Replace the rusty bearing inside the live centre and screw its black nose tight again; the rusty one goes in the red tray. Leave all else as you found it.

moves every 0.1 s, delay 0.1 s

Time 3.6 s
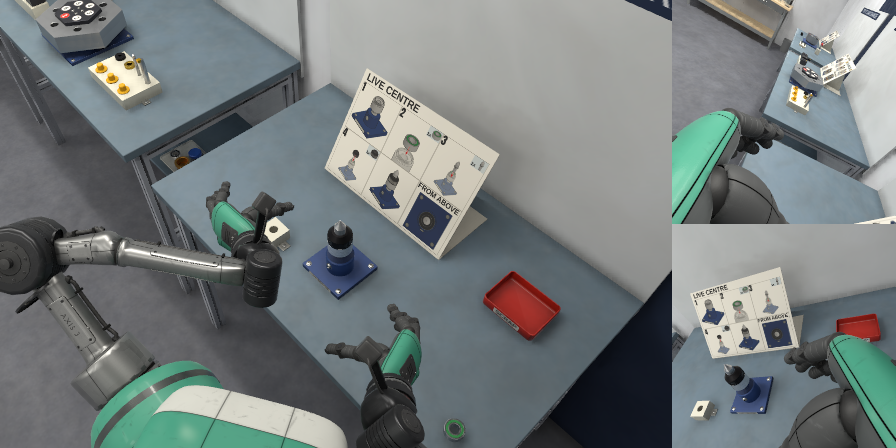C553 R512696351449555566582508557096t515488623i521606624m504606625r487607622l472604602e573717265 L466688408531543585594500465096t515512623i521394624m504394625r487393622l472396602e393665363

hold
B502503501
B509512502
B518525505
B526536507
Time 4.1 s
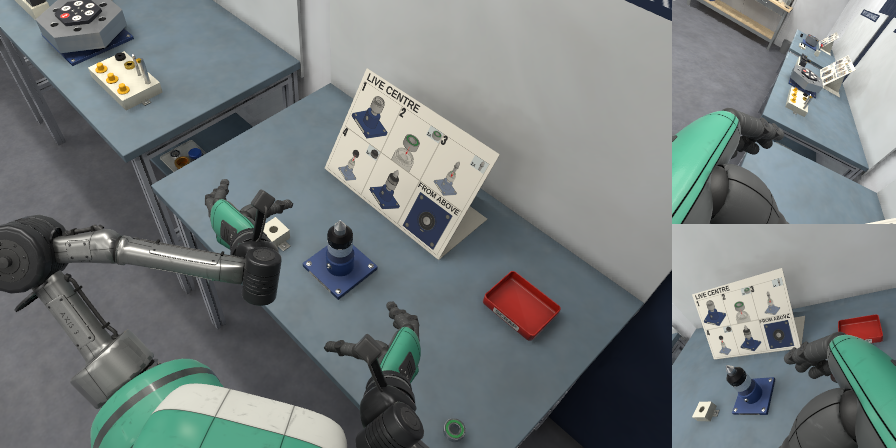C553 R511695355448555566581507558096t515488623i521606624m504606625r487607622l472604602e573717271 L465687411531542585594501466096t515512623i521394624m504394625r487393622l472396602e392665369

B531544509
B535549510
B536551510
B534548510
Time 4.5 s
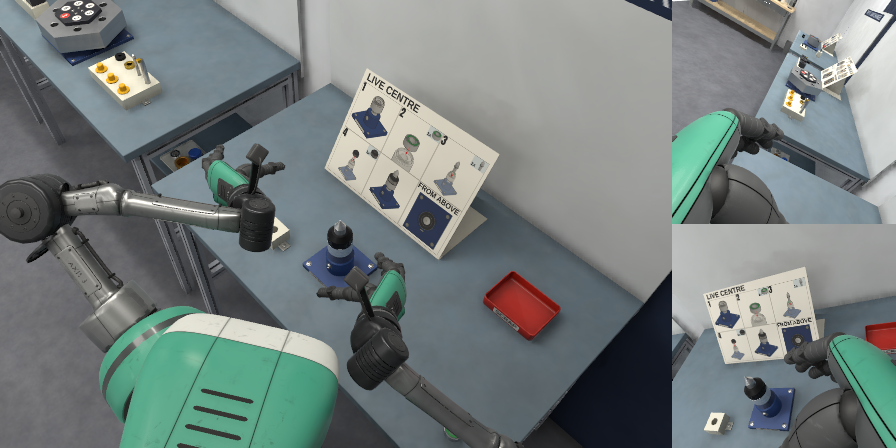C553 R507696382447555564580508560096t515488623i521606624m504606625r487607622l472604602e571717298 L459688437528543586595500469096t515512623i521394624m504394625r487393622l472396602e388665390

B530542509
R500499498 B524533507
B516522504
B507510502
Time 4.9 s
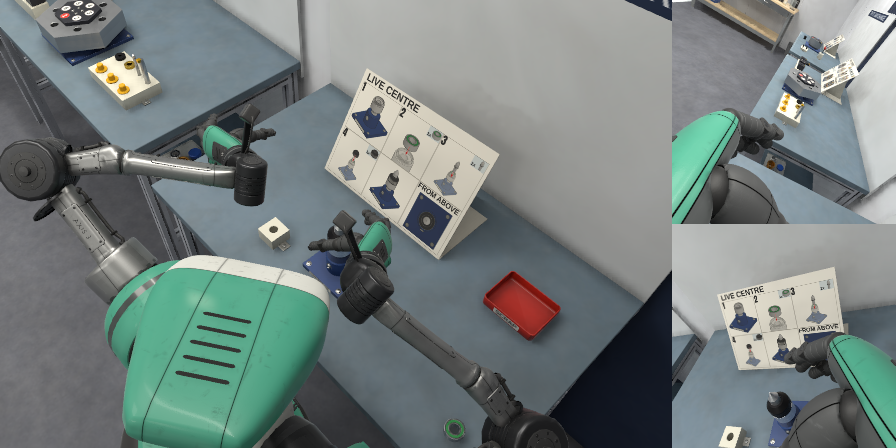C553 R504696401445556563579508561096t515488623i521606624m504606625r487607622l472604602e570717317 L455689456527544586596500470096t515512623i521394624m504394625r487393622l472396602e384665406

hold
hold
hold
hold
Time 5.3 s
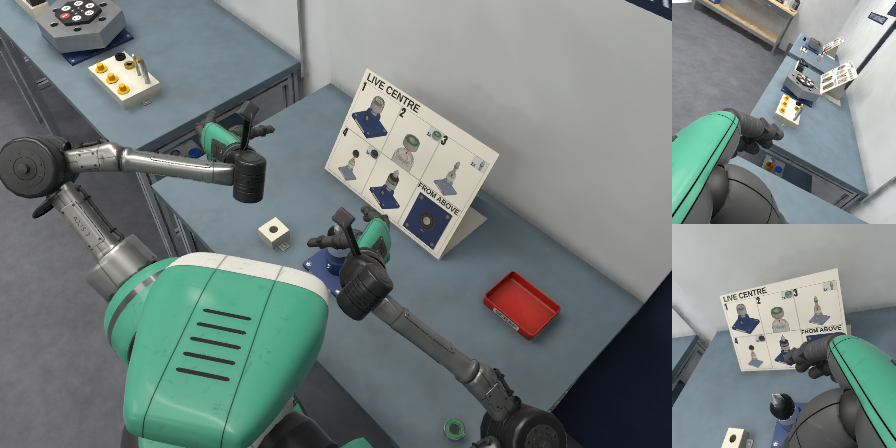C553 R504695400445555563578508562096t515488623i521606624m504606625r487607622l472604602e569717318 L455687454526543586596500471096t515512623i521394624m504394625r487393622l472396602e384665406

hold
hold
hold
hold
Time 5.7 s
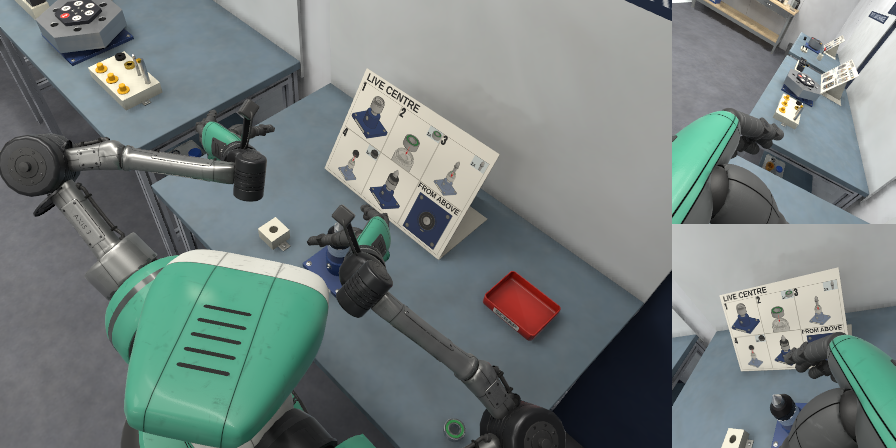C553 R504696401445555563578508561096t515488623i521606624m504606625r487607622l472604602e569717318 L455688455526543586596500471096t515512623i521394624m504394625r487393622l472396602e384665407

hold
hold
hold
Li501500500r500511501l500502501
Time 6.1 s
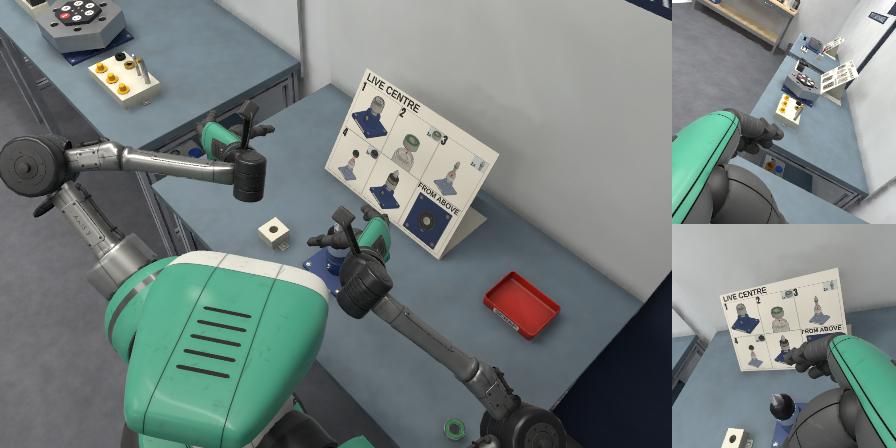C553 R504696401445555563578508561096t515488623i521606624m504606625r487607622l472604602e569717318 L455688455526543586596500471096t515512623i521394624m504394625r487393622l472396602e384665406

Li502500500m501500500r500542494l502524507
Lm502500500r502564467l506554496
Li502500500r503552448l507562468
Ll504538454
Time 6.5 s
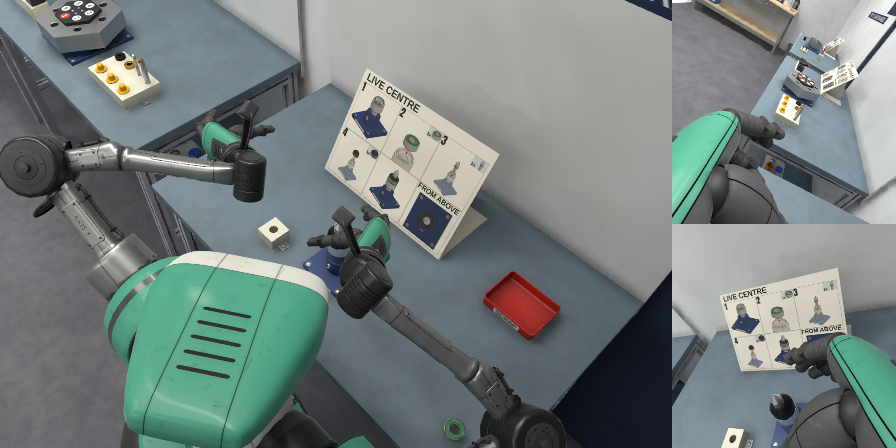C553 R504696400445555563578508561096t515488623i521606624m504606625r487607622l472604602e569717318 L455688455526543586596500471096t515512623i523395624m506394625r489457592l477449598e384665406

Ll502512462
Ll500500484
Lr500499495l501500495
Rm500498500 Ll500500498
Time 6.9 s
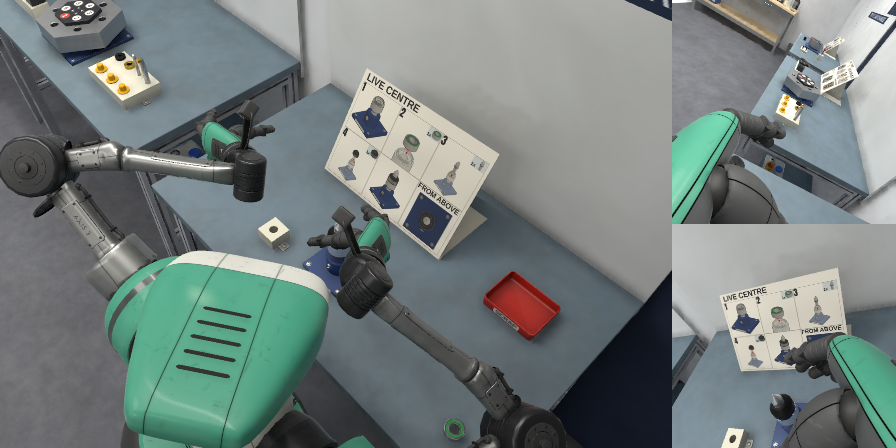C553 R504696400445555563578508561096t515488623i521606624m504606625r487607622l472604602e569717318 L455688455526543586596500471096t515512623i524395624m506394625r490461570l479462561e384665406

Ri498500500m500481499r500489501l500498501
Ri496500500m500456485r500458494l502476507
Ri495500500m502444462r502436467l506446496
Rm502458456r503448447l507438468
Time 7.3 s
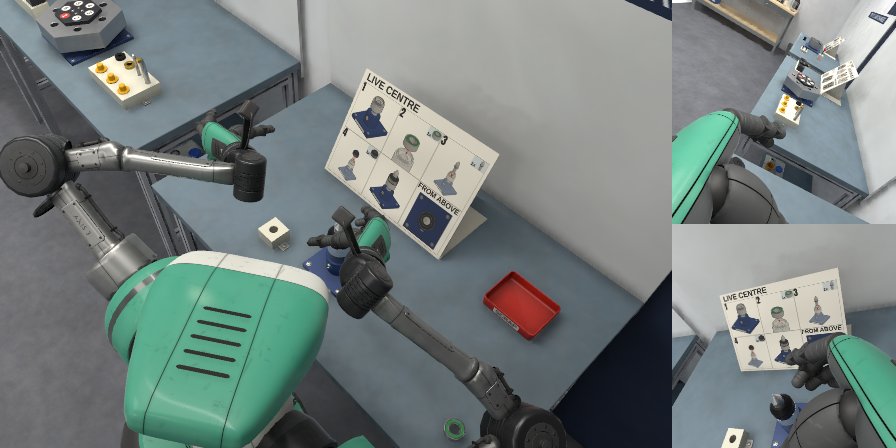C553 R504696400445555563578508561081t515488623i517606624m504562610r488564614l474578609e569717318 L455688455526543586596500471096t515512623i524395624m506394625r490460566l479461560e384665406

Ri498500500m502482468r502476456l504462454
Rm501496486l502488462
Rm500499494l500500484
Ri500499500m500500496r500501495l501500494
